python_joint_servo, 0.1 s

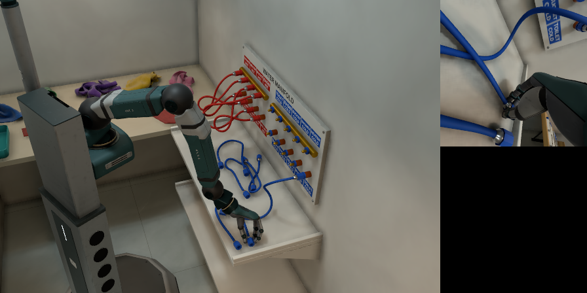R joints 66 63 105 -35 -37, 286 -532 799, -23 -38 -89, 80 -60 6, 17, tips 15 29 127, 22 60 128, 4 62 128. Torso joints 718. Base. Camera -600 -1247 2046, 58 56 -59, 70 -72 0
arm.servo_j([1.154, 1.096, 1.829, -0.605, -0.649])
arm.gripper.move(0.017)
arm.move_thumb(0.015, 0.029, 0.127)
arm.move_index(0.022, 0.060, 0.128)
arm.move_middle(0.004, 0.062, 0.128)
torso.move(0.718)
base.move(0.000, 0.000, 0.000)

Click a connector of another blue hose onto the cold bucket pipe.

arm.servo_j([1.155, 1.101, 1.824, -0.603, -0.650])
arm.gripper.move(0.001)
arm.move_thumb(0.015, 0.064, 0.115)
arm.move_index(0.021, 0.045, 0.123)
arm.move_middle(0.004, 0.048, 0.122)
